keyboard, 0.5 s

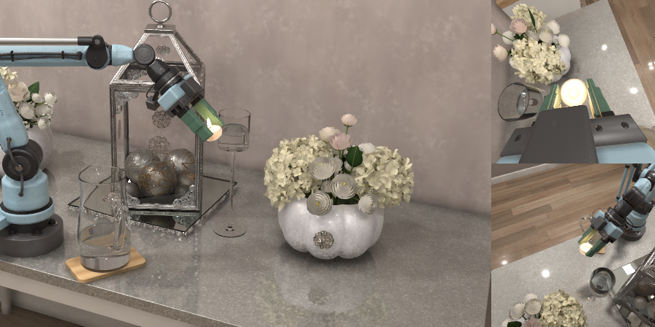R -53 498 1425, 70 68 -19, -38 13 -91, 48. Camera 806, 2 38 93, 100 -5 0

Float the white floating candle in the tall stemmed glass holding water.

> d30 r44 w83 k4 q20 j8 x5
